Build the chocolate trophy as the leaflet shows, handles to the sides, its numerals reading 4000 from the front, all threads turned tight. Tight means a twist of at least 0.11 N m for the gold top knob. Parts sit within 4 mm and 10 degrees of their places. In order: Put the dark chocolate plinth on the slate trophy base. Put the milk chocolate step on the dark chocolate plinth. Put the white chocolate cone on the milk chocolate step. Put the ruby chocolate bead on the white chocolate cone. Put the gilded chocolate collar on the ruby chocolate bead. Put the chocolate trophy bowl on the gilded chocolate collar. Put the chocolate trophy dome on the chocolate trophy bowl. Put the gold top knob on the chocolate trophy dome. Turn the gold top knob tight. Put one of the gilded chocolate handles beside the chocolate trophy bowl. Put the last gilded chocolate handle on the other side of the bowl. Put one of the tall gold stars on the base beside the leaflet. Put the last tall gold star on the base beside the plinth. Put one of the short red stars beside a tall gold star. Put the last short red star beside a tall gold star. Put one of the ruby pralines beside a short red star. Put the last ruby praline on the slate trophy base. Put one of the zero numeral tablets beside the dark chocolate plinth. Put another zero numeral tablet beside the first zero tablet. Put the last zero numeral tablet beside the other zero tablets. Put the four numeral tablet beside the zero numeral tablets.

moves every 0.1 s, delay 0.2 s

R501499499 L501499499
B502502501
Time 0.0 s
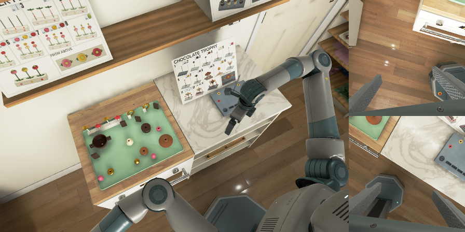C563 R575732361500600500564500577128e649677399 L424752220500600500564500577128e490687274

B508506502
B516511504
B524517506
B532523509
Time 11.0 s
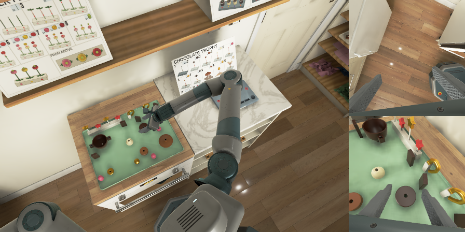C563 R455787384442581510517500599076e572711403 L340752195500600500553500585128e398687257

R501516498
R500510498
hold
hold
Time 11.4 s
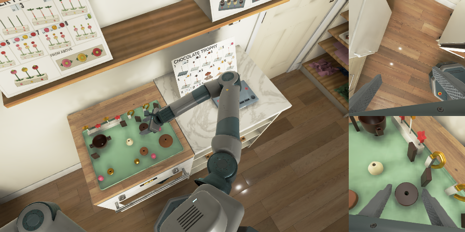C563 R455794384442581510517500599076e570714403 L340752195500600500553500585128e398687257

R501499499501500500493
hold
R501499499500500500493
hold
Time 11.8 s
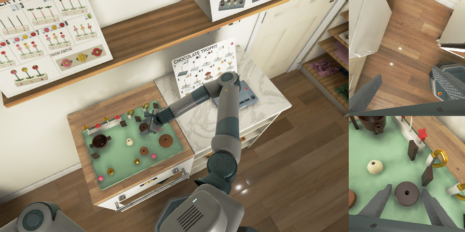C563 R454796384442581510517500599069e570715404 L340752195500600500553500585128e398687257

R500499499500500500493
hold
R500499498500500500493
hold
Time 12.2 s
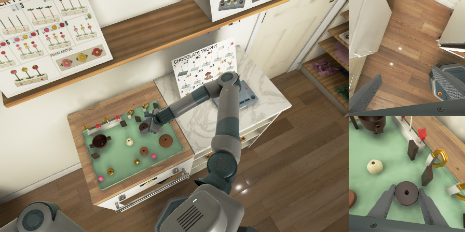C563 R455796384442581510517500599057e570715404 L340752195500600500553500585128e398687257

R500499499500500500493
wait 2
R501491499
R501484499
R505476502
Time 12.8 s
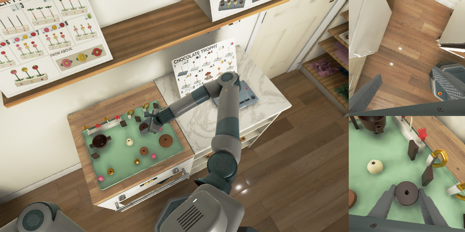C563 R455796384442581510517500599056e570715404 L340752195500600500553500585128e398687257

R510472506
R520470515500502500500
R530470523500504500500
R539471530500509500500
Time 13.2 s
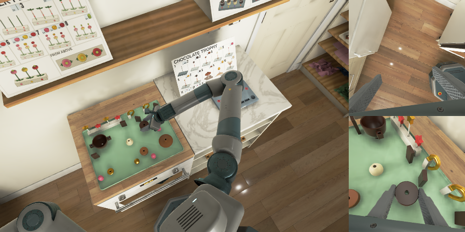C563 R457788385442581510517500599056e573712403 L340752195500600500553500585128e398687257

R544472535500515500500
R547473537500519500500
R548474537501522500500
R550475535501523500500
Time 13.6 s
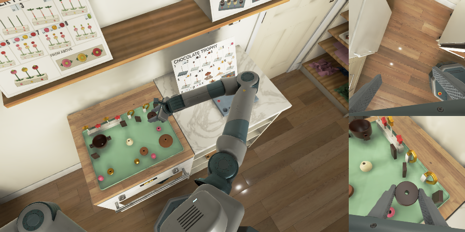C563 R470778396444581517529500596056e589708398 L340752195500600500553500585128e398687257

R551475533501523500500
R553475530500523500500e537499478 Le500500500
R554474528500523500500e535501477
R555474526500523500500e533502477
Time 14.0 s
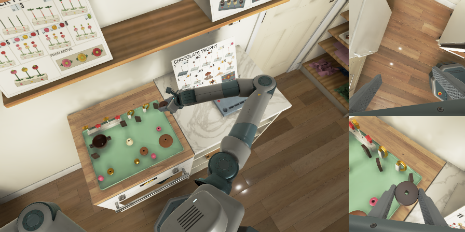C563 R488769409451581532554500584056e605705391 L340752195500600500553500585128e398687256

R557475525500523499500e531501477
R557475523500523499500e529503477
R558474522500523499500
R558474520501523500500
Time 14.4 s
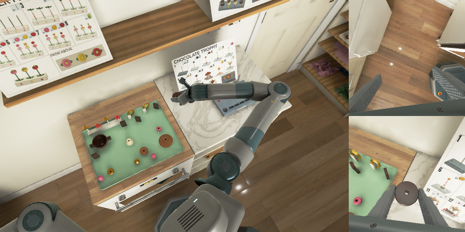C563 R508761418461581544575500566056e618706381 L340752195500600500553500585128e398687256

R559474519501523500500
R559474517501523500500
R560474516500523499500e516503482
R560474516500523499500e515502483
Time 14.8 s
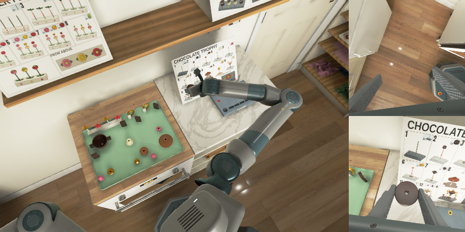C563 R529752425475581553591500542056e627707372 L340752195500600500553500585128e398687256

R560474515500523499500e511503486
R560475515500523500500
R560475514501524500500
R561474514501524499500
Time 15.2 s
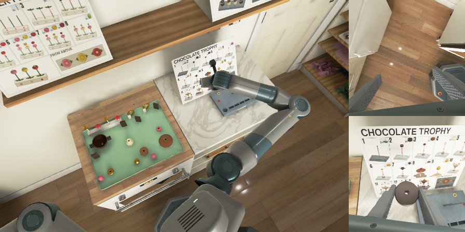C563 R550743431491581558599500516056e634707365 L340752195500600500553500585128e398687256

R561474514501523499500e505497492
R561474514500522499500e504499494
R561475513500521500500e508492490
R559477513501517500500e510484485 Le500501500
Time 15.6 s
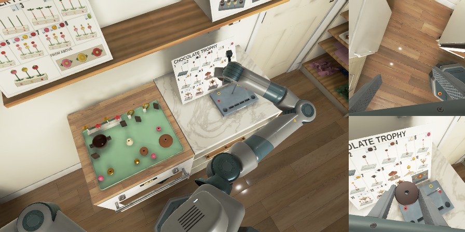C563 R571735436507581558599500487056e638707359 L340752195500600500553500585128e398687256

R554480512501512499500
R541490509
R527500505
R514505502
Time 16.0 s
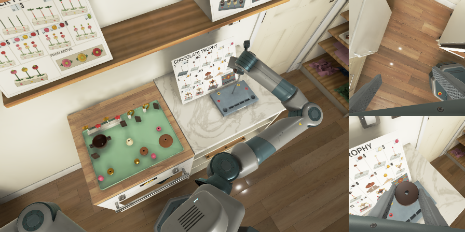C563 R592728441518581555595500468056e641703354 L340752195500600500553500585128e398687256

hold
hold
hold
R500501498
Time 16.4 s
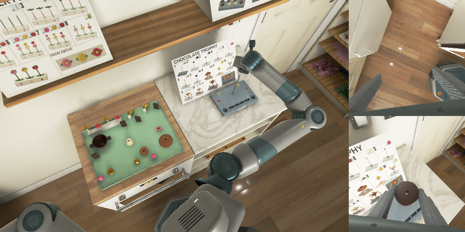C563 R597729442519581555595499468056e643703350 L340752195500600500553500585128e398687256

R500504499
R500507499500501500500
R499507499
R499507498
R499507498
